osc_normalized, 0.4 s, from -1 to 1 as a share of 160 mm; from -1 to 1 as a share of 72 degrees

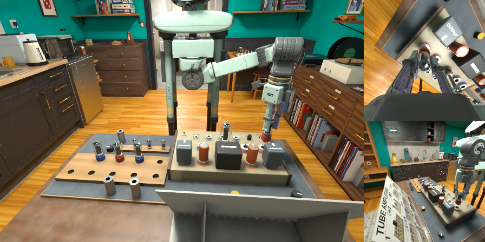R 614 261 178, 0 0 -100, 68 -74 0, 27. Base. Camera 1203 -14 514, -88 -4 -48, -4 100 -2

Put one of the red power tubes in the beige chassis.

[0.000, 0.001, -0.109, 0.009, 0.002, -0.014, 0.97, 0.000, 0.000, 0.000]
